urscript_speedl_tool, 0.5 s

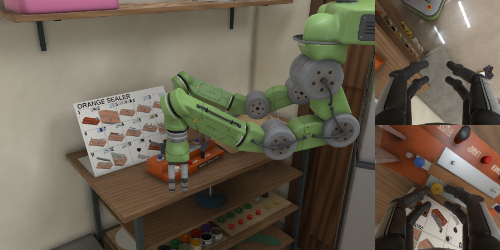R -39 633 1365, -6 100 2, -22 0 -98, 28, tips 18 -22 146, 18 22 146, -18 21 147, -18 -21 147. L -33 572 919, 0 100 0, 4 0 -100, 35, tips 18 25 147, 18 -25 147, -18 -25 147, -18 25 147. Base. Camera 716, 0 38 92, 100 1 0

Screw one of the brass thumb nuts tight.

speedl(in_tool([0.003, 0.000, 0.003, 0.00, 0.00, 0.00]), a=5) # right
rq_move(218) # right
set_thumb([0.000, 0.010, 0.000]) # right
set_index([0.000, -0.009, -0.001]) # right
set_middle([0.000, -0.012, 0.000]) # right
set_ring([0.000, 0.009, 0.000]) # right
speedl(in_tool([0.000, 0.000, 0.000, 0.00, 0.00, 0.00]), a=5) # left
rq_move(184) # left
set_thumb([0.000, 0.000, 0.000]) # left
set_index([0.000, 0.000, 0.000]) # left
set_middle([0.000, 0.000, 0.000]) # left
set_ring([0.000, 0.000, 0.000]) # left
set_base([0.000, 0.000, 0.000])
